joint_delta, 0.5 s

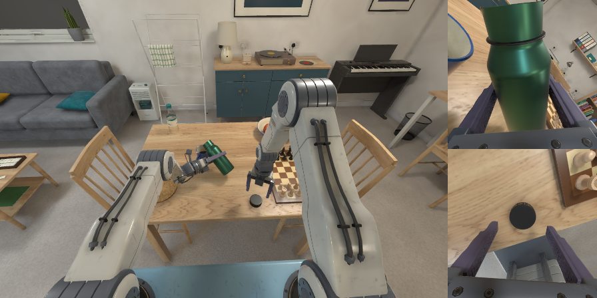R joints -1 52 108 1 20 -154, 695 -175 87, 0 0 -100, -43 -90 0, 80. L joints -1 91 61 120 69 80, 913 -17 103, 57 -81 -11, -39 -39 83, 69. Torso joints 765. Camera 244 -4 763, 74 -3 -67, -5 -100 0

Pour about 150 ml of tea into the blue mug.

L500496505499497497490
